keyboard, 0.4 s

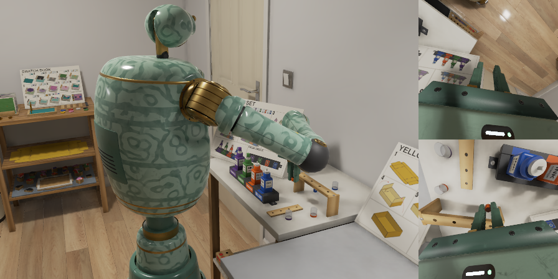R 289 603 1277, 1 100 2, -69 0 72, 13. L -75 514 1732, 1 100 -1, -70 1 72, 24. Base. Camera 691, -1 33 94, 100 3 0

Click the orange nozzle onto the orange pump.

R> a60 r54 w45 q12 x13
